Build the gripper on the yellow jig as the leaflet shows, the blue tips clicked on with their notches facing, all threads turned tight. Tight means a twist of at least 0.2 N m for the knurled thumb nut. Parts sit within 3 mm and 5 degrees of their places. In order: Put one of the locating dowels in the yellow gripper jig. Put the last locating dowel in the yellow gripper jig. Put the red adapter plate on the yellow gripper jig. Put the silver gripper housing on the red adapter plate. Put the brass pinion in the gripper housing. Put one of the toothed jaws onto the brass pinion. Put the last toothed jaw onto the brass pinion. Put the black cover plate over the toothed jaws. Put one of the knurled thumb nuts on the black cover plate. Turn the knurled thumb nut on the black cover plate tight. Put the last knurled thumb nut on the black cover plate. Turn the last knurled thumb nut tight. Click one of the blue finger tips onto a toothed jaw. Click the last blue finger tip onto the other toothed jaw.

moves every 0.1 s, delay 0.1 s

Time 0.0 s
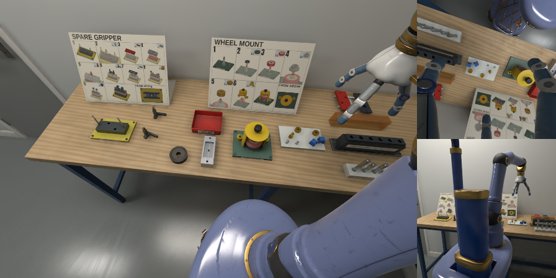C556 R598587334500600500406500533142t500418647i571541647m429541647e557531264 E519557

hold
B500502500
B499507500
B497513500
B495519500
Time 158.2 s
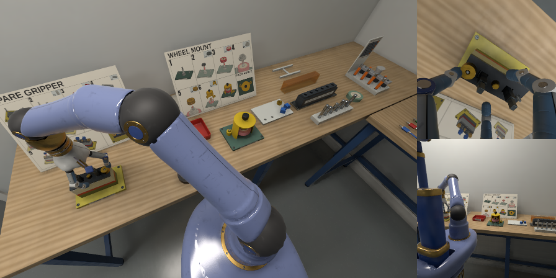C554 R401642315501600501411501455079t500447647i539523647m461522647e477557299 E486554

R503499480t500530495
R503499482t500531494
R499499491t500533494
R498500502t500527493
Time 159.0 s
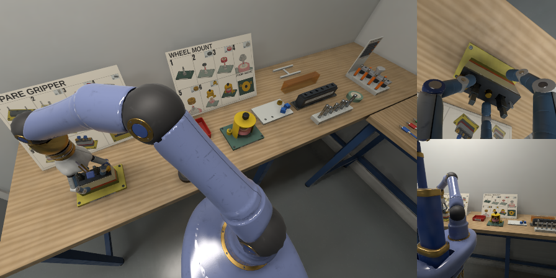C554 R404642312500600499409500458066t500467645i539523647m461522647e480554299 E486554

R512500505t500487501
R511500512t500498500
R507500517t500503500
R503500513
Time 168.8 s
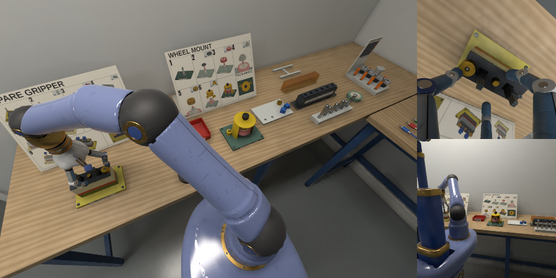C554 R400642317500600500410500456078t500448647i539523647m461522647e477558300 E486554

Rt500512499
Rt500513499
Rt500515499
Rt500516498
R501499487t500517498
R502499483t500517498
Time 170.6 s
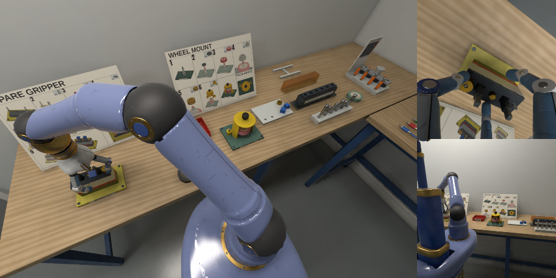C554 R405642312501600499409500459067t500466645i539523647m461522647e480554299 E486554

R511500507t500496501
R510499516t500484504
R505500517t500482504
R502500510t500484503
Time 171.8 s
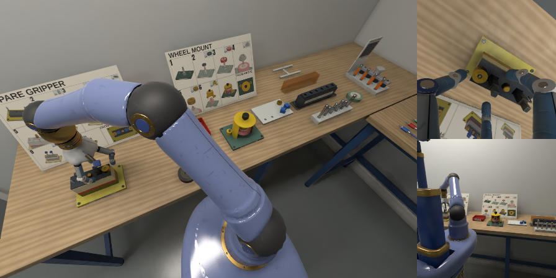C554 R404642321501600499409500458074t500455647i539523647m461522647e480555302 E486554

R491500493
R496500489
R499499489
R499499489t500502500
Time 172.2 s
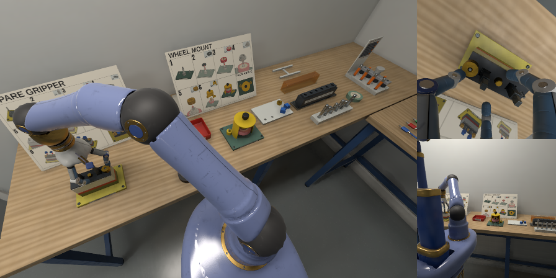C554 R400642319501600499409500458075t500453647i539523647m461522647e477558302 E486554

R499500487
R499500486t500505500
hold
Rt500509499
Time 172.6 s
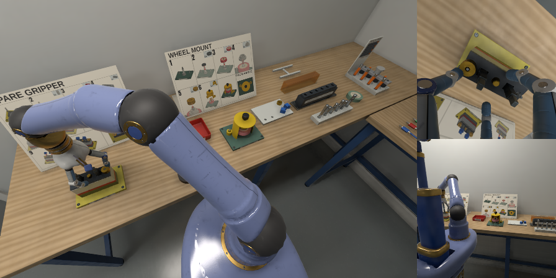C554 R400642317500600500410500456078t500449647i539523647m461522647e477558300 E486554

Rt500511499
Rt500512499
Rt500513499
Rt500514498
Rt500515498
R501499484t500516498
R502499479t500517498
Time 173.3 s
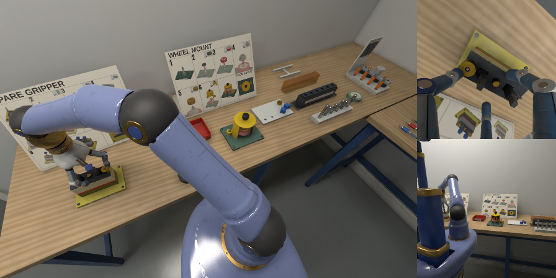C554 R400642317500600500411501455077t500450647i539523647m461522647e477558300 E486554

R502499477t500518498
R503499477t500519497
R505499478t500520497
R507499480t500521497
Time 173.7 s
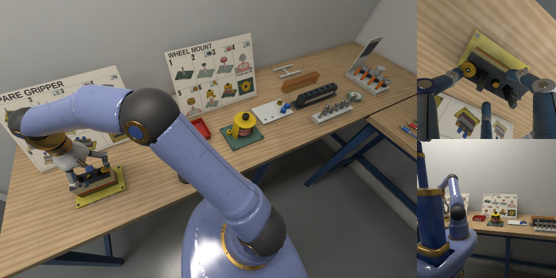C554 R401642316500600501411501453077t500450647i539523647m461522647e478556298 E486554

R505499484t500524497
R500499493t500527496
R499500501t500525495
R500499504t500521495
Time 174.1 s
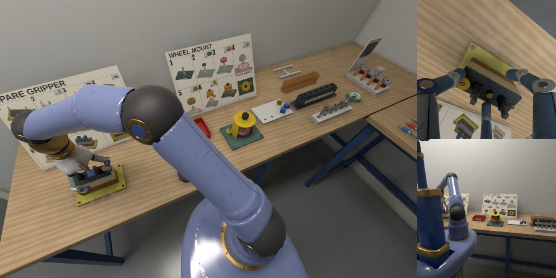C554 R404642313501600499410501457075t500453647i539523647m461522647e479554300 E486554

R499499497
R498499491
R503499494t500514497
R510499503t500500501
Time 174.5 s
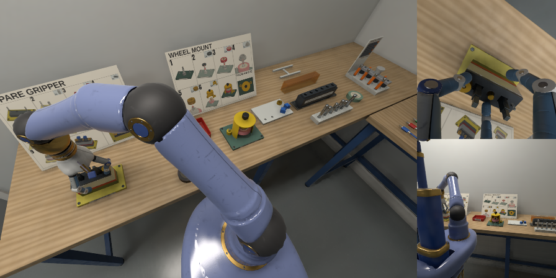C554 R405642312501600499409500459064t500469644i539523647m461522647e480553299 E486554

R511499513t500486504
R507500518t500484503
R503500513t500486502
R501500505
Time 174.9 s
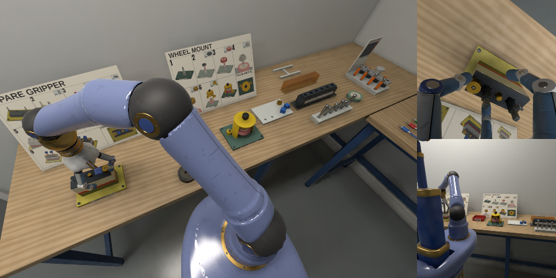C554 R408642316500600499409500458070t500462646i539523647m461522647e483552300 E486554

Rt500497500
hold
R501499500
R501495500
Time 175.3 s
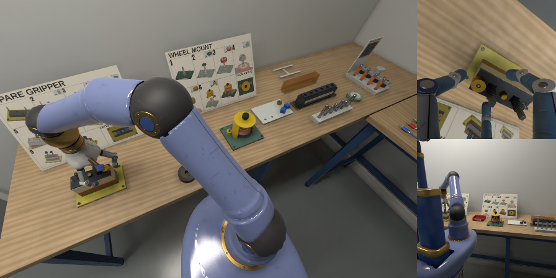C554 R408642317501600499409500458074t500455646i539523647m461522647e483552301 E486554

R500490500
R500488500499500500500
R500489499
R500493499
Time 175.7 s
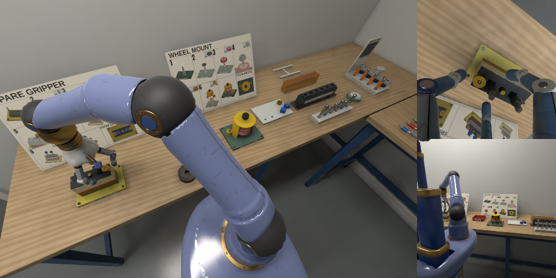C554 R409638317501600498409500458074t500455646i539523647m461522647e484551300 E486554

hold
hold
hold
B501497500
B503485500
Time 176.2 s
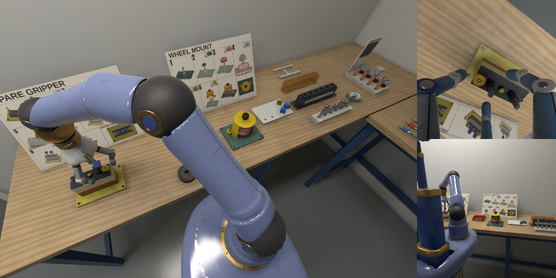C554 R408637317501600498409500458074t500455646i539523647m461522647e484551300 E486554

B505471500
B506464500
B505469500
B503483500
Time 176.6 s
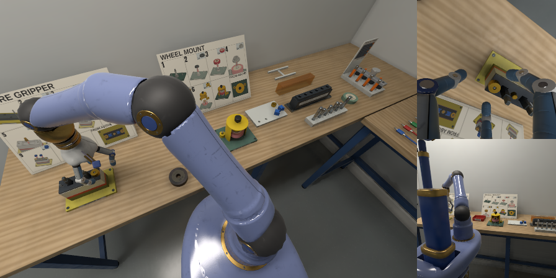C554 R408637317500600498409500458074t500455646i539523647m461522647e483551300 E486554

hold
hold
hold
hold
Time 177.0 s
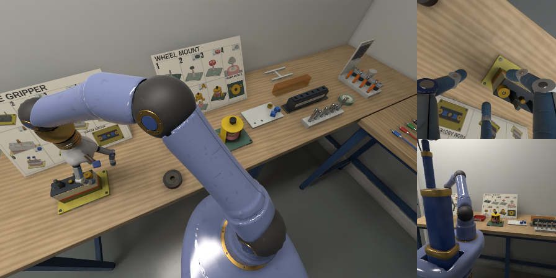C554 R409637317501600498409500458074t500455646i539523647m461522647e484551300 E486554

hold
R506493504500503500500t500501500i499499500m501500500
R515486509500506500500t500507500i494497500m506497500
R528484516500511500500t500512500i490494500m511494500
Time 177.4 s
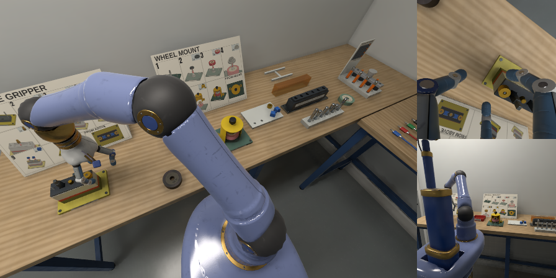C554 R409636317501600498409500459074t500455646i539523647m461522647e485550300 E486554

R538485522500516500500t500512500i490494500m511494500
R544487526500518499500t500512500i490494500m511494500
R548489528500520499500t500502499i498499499m503498499
R549491529500521499500t500505499i493496498m508496498
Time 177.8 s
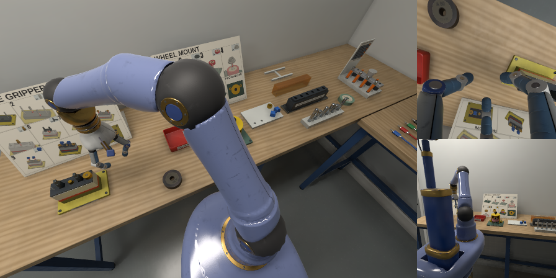C554 R424629327500600498402500480048t500468647i528516647m472516647e496543298 E486554

R549492529500520499500t500504500i497498500m503498500
R549494529500520499500t500503501
R549495529500521499500t500499500i500500501
R549496529500521499500t500504499i494496498m507496498
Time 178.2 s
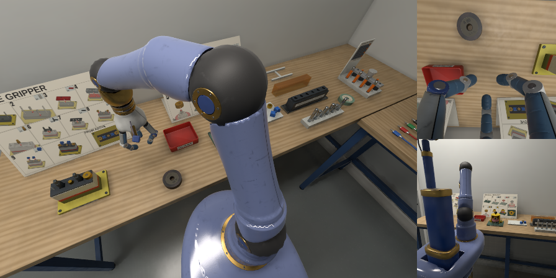C554 R446626340500600499401500511038t500473646i524514646m477513646e508537295 E486554

R549497529500520499500t500501500i499499500m501500500
R549497528500520499500t500503500i497498499m504498499
R550498529500521499500t500499501i501501501m497502501
R550498529500521499500i501501501
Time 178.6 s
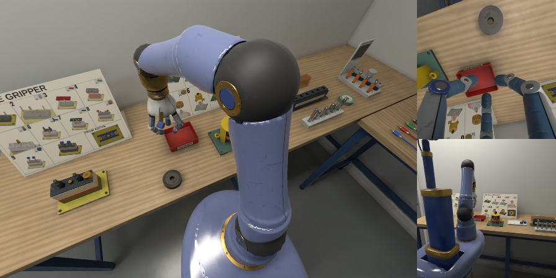C554 R467625352499600498409500541033t500475646i521512646m480512646e516535294 E486554

R549499529500520499500
R549500529501520499500
R549501529501521499500
R549501529501521499500
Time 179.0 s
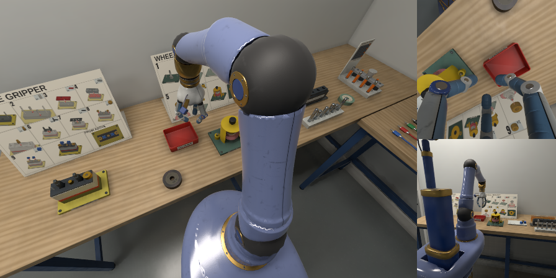C554 R488624365499600499426501567035t500474647i522513647m478513647e520535296 E486554

R549502529500521499500
R549503529500521499500
R550503529501521499500
R549504529501520499500
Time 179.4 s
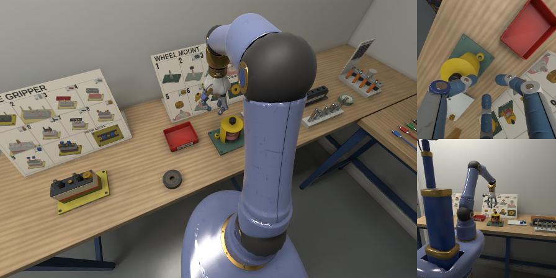C554 R510625378499600498451501587036t500474647i522513647m478513647e523537303 E486554

R549505529501520499500
R549507529501520499500
R549507528501520499500
R548508528501520500500
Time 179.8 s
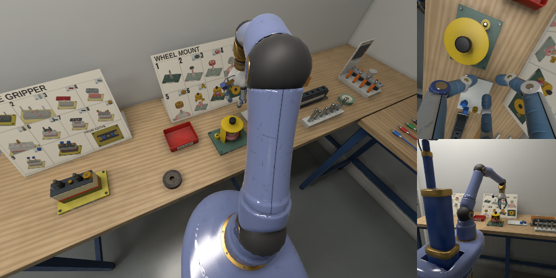C554 R531627391500600499480501598036t500474647i522513647m478513647e528543314 E486554

R549510529501521500500
R548513529501520499500
R547515528501520499500
R546519527501520499500
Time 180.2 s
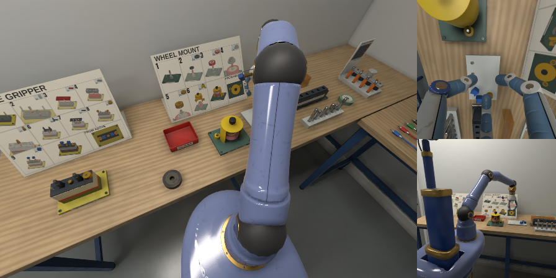C554 R553632403500600499511501599036t500474647i522513647m478513647e534553327 E486554

R545523526501519499500
R539528524501516499500
R531532519501513500500
R520530512501508500500
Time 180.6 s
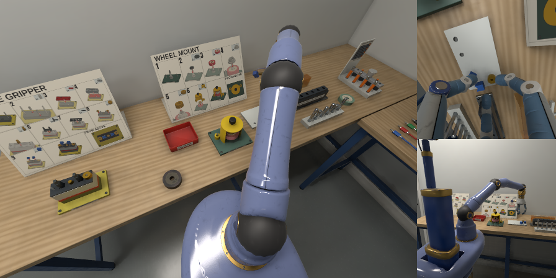C554 R571641415500600499538501593036t500474647i522513647m478513647e544570339 E486554

R510523506501504500500
R502512502
R500504501501500499500
hold
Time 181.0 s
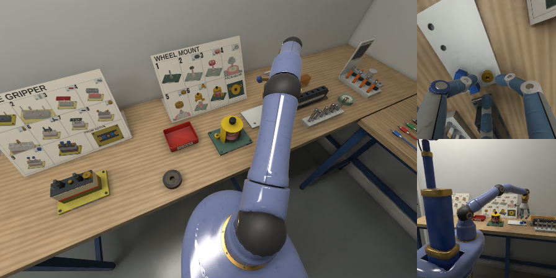C554 R577651418499600499546501589036t500474647i522513647m478513647e549579343 E486554

hold
R500506500
R500513500
R500516500501500501500
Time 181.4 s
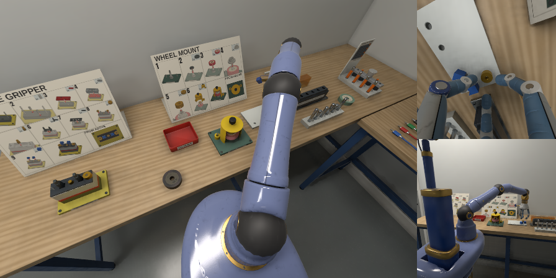C554 R577652418500600500545500589036t500474647i522513647m478513647e548579343 E486554

R500514500
R500511500
R500510499
hold
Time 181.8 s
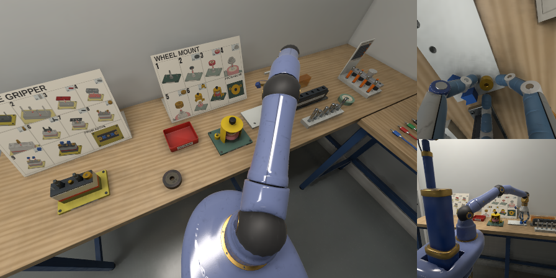C554 R577658418499600500545500589036t500474647i522513647m478513647e548580344 E486554

hold
R500500500
hold
Rt500503500i498499500m503498500
Rt500505500i496497500m504497500
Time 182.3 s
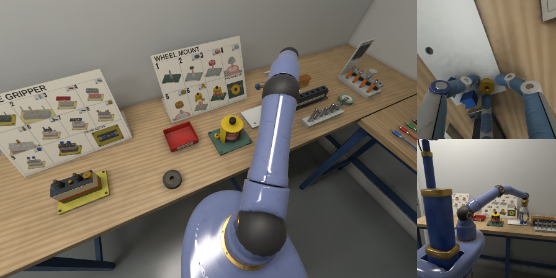C554 R577660418499600500545500589036t500474647i522513647m478513647e548580344 E486554

Rt500505500i496497500m505497500
Rt500505500i496497500m505497500
Rt500505500i495498500m505497500
Rt500505500i495498500m505497500
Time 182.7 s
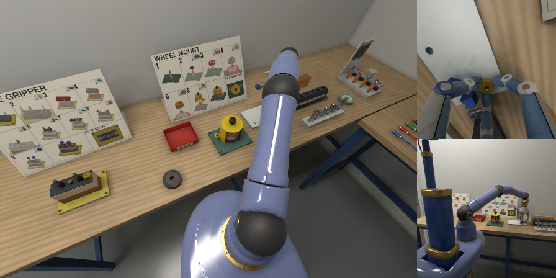C554 R577660418499600500545500589025t500480647i518510647m482510647e548580344 E486554

Rt500505500i499500500m501500500
R500500500t500503498i496498497m505497497
Rt500506497i491495495m509495495
Rt500508495i488492493m513492493
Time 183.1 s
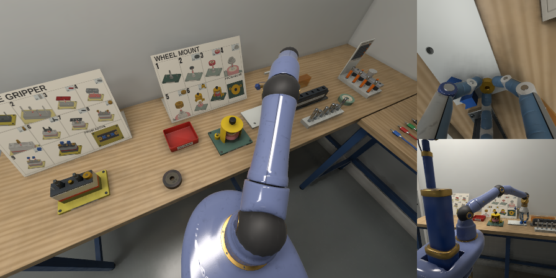C554 R577660418499600500545500589021t500483647i517510647m484509647e548580344 E486554

Ri489493495m512493494
hold
hold
R499489500
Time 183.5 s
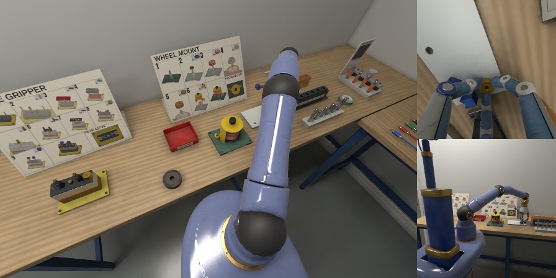C554 R577660418499600500545500589019t500483646i516509646m485509647e548580344 E486554

R497478498
R488469493500501500500
R477464487500502500500
R465466481500503500500
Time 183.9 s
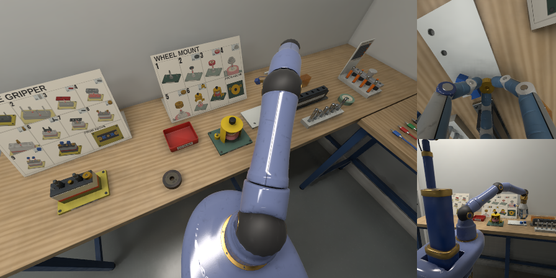C554 R574650416499600501546500589019t500483646i516509646m485509647e546575342 E486554

R458471477499504500500
R454477475499505500500
R452481473499505500500
R451484472499505500500
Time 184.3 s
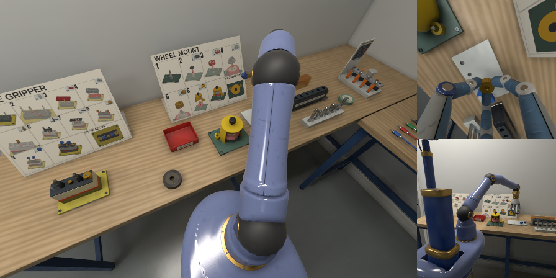C554 R558640407500600501551499586019t500483646i516509646m485509647e535558331 E486554

R450486472499505500500
R450488472499505500500
R450490472499505501500
R450491472499505501500
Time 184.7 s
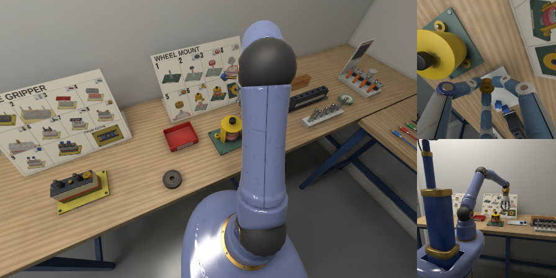C554 R534633394500600501558499581019t500483646i516509646m485509647e525546318 E486554

R450492472499505500500
R450493472499505500500
R450493472499505500500
R450494472499505500500
